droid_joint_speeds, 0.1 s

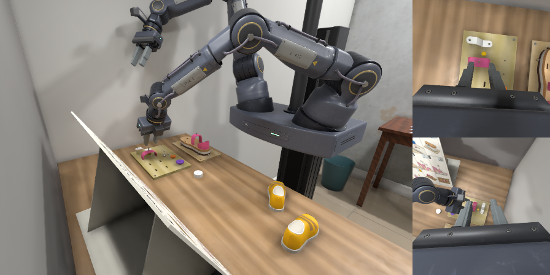R joints -19 8 -44 98 19 45 121, 499 -354 1155, 54 21 -82, 36 -93 0, 35. L joints -34 83 2 56 10 35 119, 510 -268 867, 2 -50 -87, -100 -5 0, 28. Torso joints 585. Base. Camera 767 447 1173, -55 -75 -37, -81 59 2

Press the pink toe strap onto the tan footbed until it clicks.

[0.00, 0.00, 0.00, 0.00, 0.00, 0.00, 0.00, 0.68, 0.01, 0.04, 0.00, -0.04, 0.00, 0.01, -0.01, 0.74, 0.000, 0.000, 0.000, 0.00]
